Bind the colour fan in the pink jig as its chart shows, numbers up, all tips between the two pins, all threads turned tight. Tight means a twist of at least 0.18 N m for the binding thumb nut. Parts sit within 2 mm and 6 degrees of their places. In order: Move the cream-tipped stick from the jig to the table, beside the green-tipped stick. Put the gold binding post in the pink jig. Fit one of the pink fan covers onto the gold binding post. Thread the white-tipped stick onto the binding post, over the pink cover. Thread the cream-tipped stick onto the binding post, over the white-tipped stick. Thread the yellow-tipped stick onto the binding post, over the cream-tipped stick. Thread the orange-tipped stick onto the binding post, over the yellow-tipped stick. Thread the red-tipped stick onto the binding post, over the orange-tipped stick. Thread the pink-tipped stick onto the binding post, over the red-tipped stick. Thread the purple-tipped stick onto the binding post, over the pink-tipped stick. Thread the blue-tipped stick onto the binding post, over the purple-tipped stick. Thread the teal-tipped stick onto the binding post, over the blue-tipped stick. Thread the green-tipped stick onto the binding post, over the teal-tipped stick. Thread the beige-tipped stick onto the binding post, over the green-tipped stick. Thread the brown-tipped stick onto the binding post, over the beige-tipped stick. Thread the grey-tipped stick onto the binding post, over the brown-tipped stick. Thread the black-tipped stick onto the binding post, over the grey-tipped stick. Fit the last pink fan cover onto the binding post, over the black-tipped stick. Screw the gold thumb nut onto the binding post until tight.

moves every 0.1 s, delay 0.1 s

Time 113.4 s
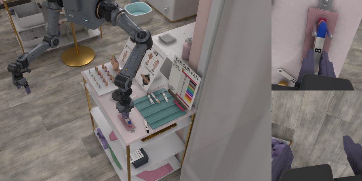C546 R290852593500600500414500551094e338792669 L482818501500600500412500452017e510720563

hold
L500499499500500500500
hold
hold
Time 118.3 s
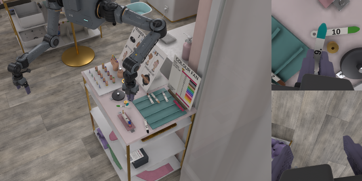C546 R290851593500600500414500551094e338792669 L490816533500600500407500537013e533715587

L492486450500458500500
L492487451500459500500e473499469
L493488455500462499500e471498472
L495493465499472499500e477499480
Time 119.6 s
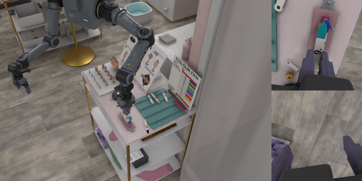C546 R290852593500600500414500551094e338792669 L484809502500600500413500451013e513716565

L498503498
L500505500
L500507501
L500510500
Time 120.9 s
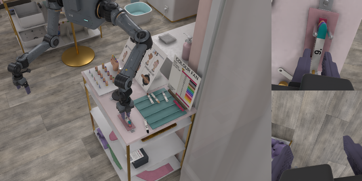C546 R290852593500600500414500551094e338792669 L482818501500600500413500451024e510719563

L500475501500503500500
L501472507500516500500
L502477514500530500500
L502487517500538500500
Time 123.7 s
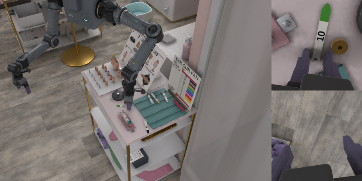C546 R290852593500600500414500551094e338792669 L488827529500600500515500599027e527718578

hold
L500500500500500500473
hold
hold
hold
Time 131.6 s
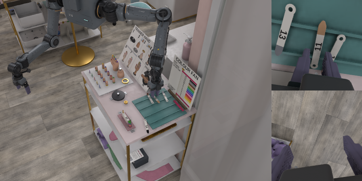C546 R290851593500600500414500551094e338792669 L530820548500600500412500452026e542709608

L500501500
L500505500
L500509500
L500509500
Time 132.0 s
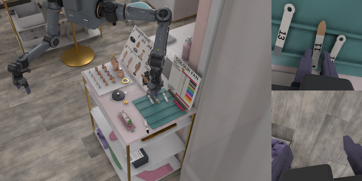C546 R290852593500600500414500551094e338792669 L530821548500600500412500452020e542709608

L500506500
hold
hold
L500500500500500500480
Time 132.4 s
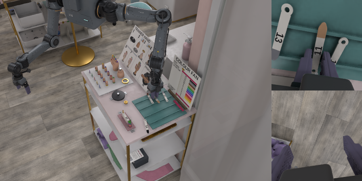C546 R290852593500600500414500551094e338792669 L530824548500600500412500452020e542710606

hold
hold
hold
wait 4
L495494494
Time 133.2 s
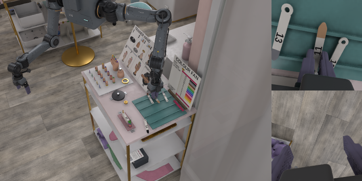C546 R290852593500600500414500551094e338792669 L530824548500600500412500452013e542710606

L488488488
L480488480
L474490474
L471492471
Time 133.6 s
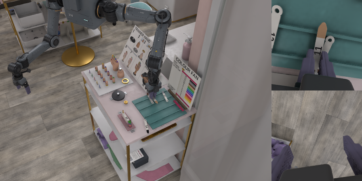C546 R290852593500600500414500551094e338792669 L525820543500600500412500452013e541710603

L471493471
L471492471
L470492471
L470492471
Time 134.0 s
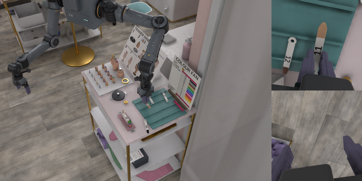C546 R290852593500600500414500551094e338792669 L512816530500600500412500452013e535713591

L471492472
L471492472
L471492471
L471493471
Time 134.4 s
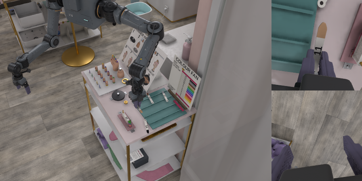C546 R290852593500600500414500551094e338792669 L499812517500600500412500452013e527716579

L473493473e475502474
L478494479e478498478
L484495484
L492498492
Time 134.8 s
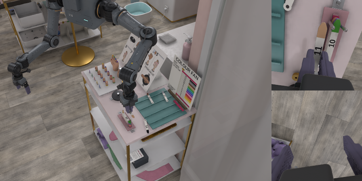C546 R290851593500600500414500551094e338792669 L487809505500600500412500452013e516717568

hold
hold
hold
hold
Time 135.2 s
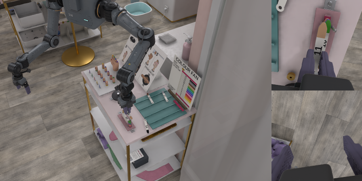C546 R290852593500600500414500551094e338792669 L485809503500600500412500452013e514717566

L495501497
L491502495
L492502496
L497503498
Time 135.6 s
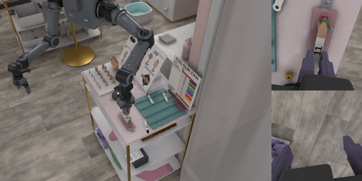C546 R290852593500600500414500551094e338792669 L483809502500600500412500452013e512718565

L501505500
L501506500
L500508500
L499510500
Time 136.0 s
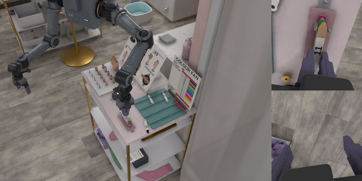C546 R290852593500600500414500551094e338792669 L483811502500600500412500452013e511719564

L500512500
L500513500500500499511
L500512501499501499500
hold
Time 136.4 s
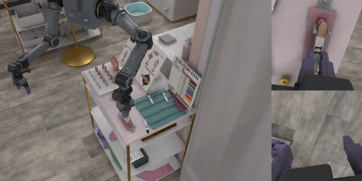C546 R290852592500600500414500551094e338792669 L483815501499600501412500452013e510720563

hold
hold
hold
hold
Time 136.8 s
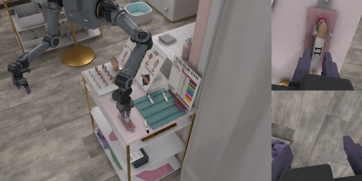C546 R290852593500600500414500551094e338792669 L483816501500600500412500452024e510720563

L501488501500501500500
L503477503500505500500
L508478508500519500500
L514484514500533500500
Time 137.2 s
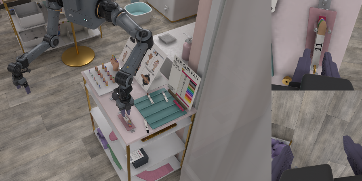C546 R290851593500600500414500551094e338792669 L483811502500600500410500456024e512719565

L518493517500539500500
L518500518500541500500
L517504518501541500500
L517504518501541500500
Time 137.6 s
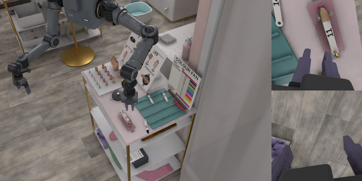C546 R290852593500600500414500551094e338792669 L490807509500600499401500511024e521716572

L518504517500541500500
L519504517500541500500
L518503518500541500500
L517503517500541500500
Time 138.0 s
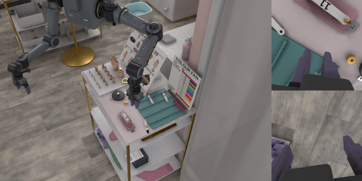C546 R290852593500600500414500551094e338792669 L498809517500600500426500568024e527716579

L518504517500541500500
L517504518500541500500
L518503518500541500500e511500518
L518503517500541500500e510501518
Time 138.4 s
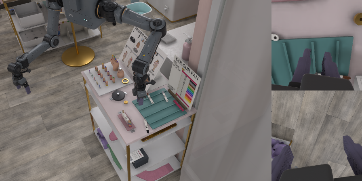C546 R290852593500600500414500551094e338792669 L506811525500600500481500598024e533714587

L518503517500541500500e509499518
L518503517500541500500e510497517
L518504518500541500500e510497518
L517504518500541500500
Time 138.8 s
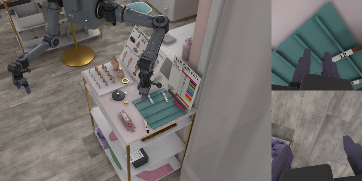C546 R290851593500600500414500551094e338792669 L514812533500600500543500590024e537714595

L517503517500540500500
L516503515500536500500
L512506511500527500500
L507508508500518500500
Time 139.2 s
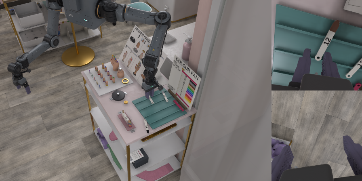C546 R290852593500600500414500551094e338792669 L521814540500600500587500550024e541711603

L503505504500509500500
hold
hold
L500508500
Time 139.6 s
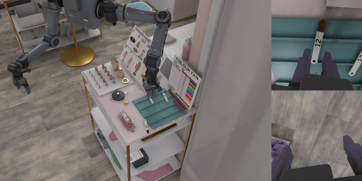C546 R290852593500600500414500551094e338792669 L523816542500600500594500535024e541710604

L500515501
L499515501
L500512501
L501509501
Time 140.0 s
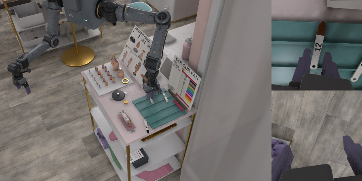C546 R290852593500600500414500551094e338792669 L523821543500600500594500535024e540711602

L500505500
L499502500
L500501500
hold
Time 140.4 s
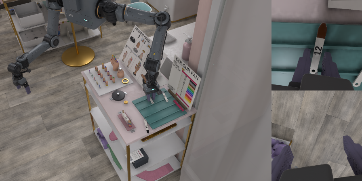C546 R290852593500600500414500551094e338792669 L523824543500600500594500535024e540711601

L500500500500500500476
hold
hold
hold
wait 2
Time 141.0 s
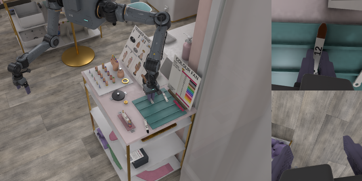C546 R290852593500600500414500551094e338792669 L523824543500600500594500535013e540711601

hold
hold
L497494497500493500500e501503501
L494488493500485500500e501504501
L490489489500475500500
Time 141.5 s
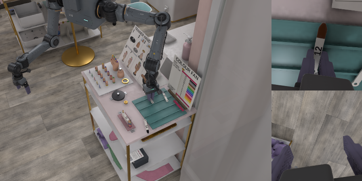C546 R290852593500600500414500551094e338792669 L522822542500600500591500542013e540712601

L486493485500466500500
L484494484500461500500
L483494483500460500500
L484494483500460500500
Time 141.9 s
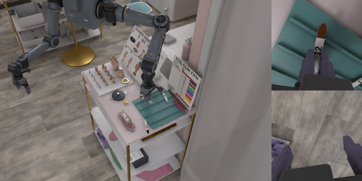C546 R290851593500600500414500551094e338792669 L516818536500600500557500582013e538713597

L484493483500460500500
L484493483500460500500
L484494484500460500500
L484494484500460500500
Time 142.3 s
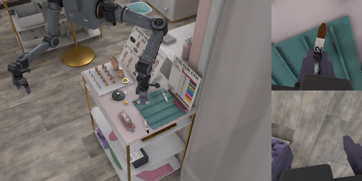C546 R290852593500600500414500551094e338792669 L509815528500600500498500600013e535715590

L484494484500460500500
L484494483500460500500
L484494483500460500500
L484494484500460500500
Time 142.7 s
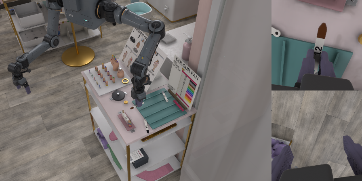C546 R290852593500600500414500551094e338792669 L502813520500600500440500580013e530716583

L484494484500460500500
Re500499500 L484494484500460500500e486498483
L483494483500460500500
L483493482500460500500
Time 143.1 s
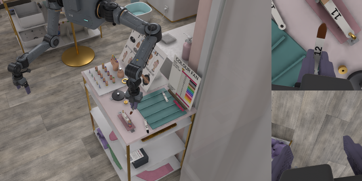C546 R290851593500600500414500551094e338792669 L495810513500600500405500531013e524716576

L485494484500460500500
L485494485500462500500
L486496486500465500500
L489502489500474500500
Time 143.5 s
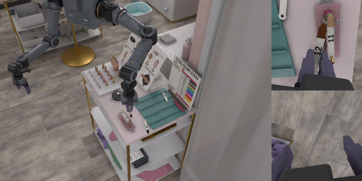C546 R290852593500600500414500551094e338792669 L488807506500600500404500472013e518716569

L494507493500484500500
L497505497499492500500
hold
hold
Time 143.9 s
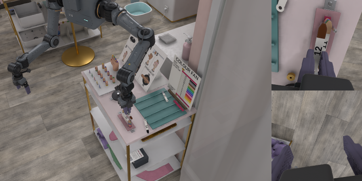C546 R290851593500600500414500551094e338792669 L485809503500600500413500451013e514717566

L495501497
L490502494
L492502495
L498503498
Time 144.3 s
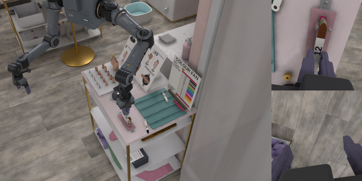C546 R290851593500600500414500551094e338792669 L483809501500600500413500452013e512718565

L501505500
L500506501
L499507500
L500509500
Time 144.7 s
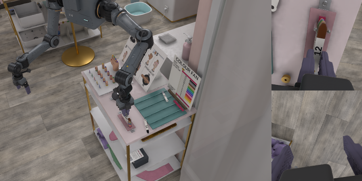C546 R290852593500600500414500551094e338792669 L483812501500600500413500452013e512718564

L500510500
L500509500501500500511
L500505500
hold
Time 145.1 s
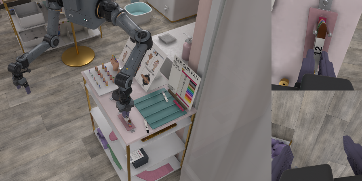C546 R290852593500600500414500551094e338792669 L482816501500600501412500452013e510720563

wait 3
L500500500
hold
hold
L504492503500506500500
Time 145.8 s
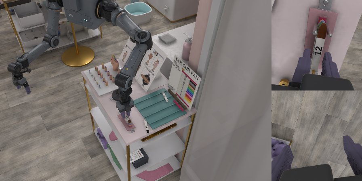C546 R290852593500600500414500551094e338792669 L483816501500600501412500452024e510720563

L509485506500513500500
L517489511500524500500
L524498516500534500500
L527502519500539500500
